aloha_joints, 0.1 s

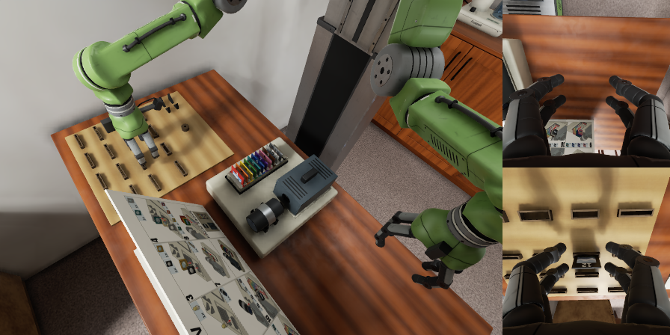R joints -5 7 38 36 30 -97 -56, 544 -154 61, 0 0 -100, -1 100 0, 58, tips 19 -37 146, 18 37 147, -18 38 147, -18 -37 146. L joints 54 -24 37 95 53 -138 -92, 259 444 151, 0 0 -100, 0 100 0, 67, tips 18 41 146, 18 -41 146, -18 -41 146, -18 41 146. Torso joints 807. Base. Camera 600 329 623, -39 -39 -83, -78 62 8
[0.947, -0.428, 0.648, 1.660, 0.918, -2.410, -1.599, 0.53, 0.018, 0.041, 0.146, 0.018, -0.041, 0.146, -0.018, -0.041, 0.146, -0.018, 0.041, 0.146, -0.090, 0.130, 0.669, 0.621, 0.520, -1.698, -0.970, 0.46, 0.019, -0.037, 0.146, 0.018, 0.037, 0.147, -0.018, 0.038, 0.147, -0.018, -0.037, 0.146, 0.807, 0.000, 0.000, 0.000]

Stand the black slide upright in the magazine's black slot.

[0.947, -0.428, 0.648, 1.660, 0.918, -2.410, -1.600, 0.53, 0.018, 0.042, 0.146, 0.018, -0.042, 0.146, -0.018, -0.042, 0.146, -0.018, 0.042, 0.146, -0.091, 0.134, 0.657, 0.618, 0.511, -1.679, -0.978, 0.46, 0.019, -0.037, 0.147, 0.018, 0.037, 0.147, -0.018, 0.038, 0.147, -0.018, -0.037, 0.146, 0.807, 0.000, 0.000, 0.000]
